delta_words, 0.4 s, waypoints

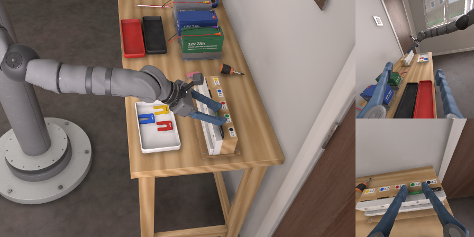R 166 811 730, 82 56 12, 15 0 -99, 42. L -148 698 1236, 39 15 -91, -86 42 -30, 124. Camera 914, 4 75 66, 100 -6 0

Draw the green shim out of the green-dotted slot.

R right 0 tipaway 0 close 41
